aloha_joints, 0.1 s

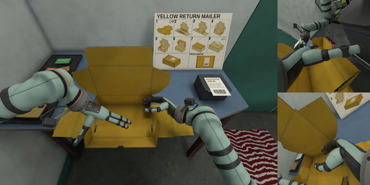R joints 24 21 -14 119 73 -62 94, 482 -25 897, -5 100 -9, 94 2 -34, 42, tips 13 12 104, 18 67 106, 4 66 105. L joints 60 64 -42 123 120 -82 0, 400 123 883, -5 3 -100, 0 100 3, 81, tips 92 13 55, 23 -120 82, 4 -129 86. Torso joints 172. Base. Head 0 35. Camera 190 1 1287, 68 0 -74, 0 -100 0
[1.043, 1.111, -0.736, 2.152, 2.090, -1.434, 0.004, 1.00, 0.092, 0.013, 0.055, 0.023, -0.120, 0.082, 0.004, -0.129, 0.086, 0.414, 0.366, -0.238, 2.084, 1.276, -1.084, 1.643, 0.52, 0.013, 0.012, 0.104, 0.018, 0.067, 0.106, 0.004, 0.066, 0.105, 0.172, 0.000, 0.000, 0.000, 0.002, 0.612]

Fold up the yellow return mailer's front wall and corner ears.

[0.895, 1.126, -0.666, 2.261, 1.979, -1.285, -0.019, 1.00, 0.091, 0.013, 0.055, 0.023, -0.120, 0.082, 0.004, -0.129, 0.086, 0.415, 0.364, -0.239, 2.060, 1.292, -1.082, 1.644, 0.57, 0.013, 0.012, 0.104, 0.018, 0.067, 0.105, -0.002, 0.074, 0.105, 0.171, 0.000, 0.000, 0.000, 0.001, 0.612]
